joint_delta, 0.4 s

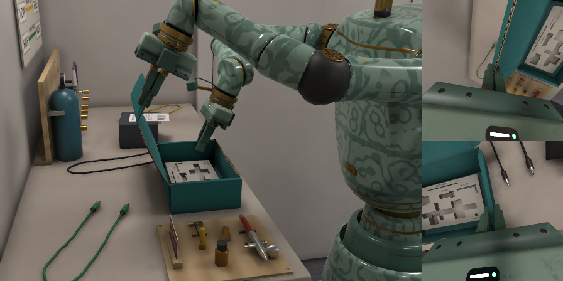R joints 108 29 -102 113 91 -93 117, 547 -91 57, 42 0 -91, -1 -100 -1, 9. L joints 108 15 -68 68 101 -116 -5, 703 102 238, 45 -1 -89, -89 1 -45, 2. Torso joints 194. Base. Camera 786 1007 483, -22 -91 -34, -97 23 2

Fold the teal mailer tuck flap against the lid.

R500503502504497502495491 L430457499389319676362498 B500500500
